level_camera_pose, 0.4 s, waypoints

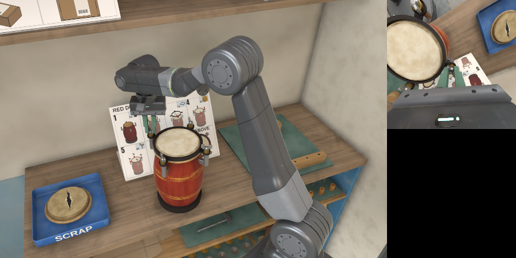R -143 674 861, 0 100 -1, -100 0 0, 13. Base. Camera 967, 0 62 79, 100 0 0
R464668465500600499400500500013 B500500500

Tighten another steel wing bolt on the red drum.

R465669465500600499400500501030
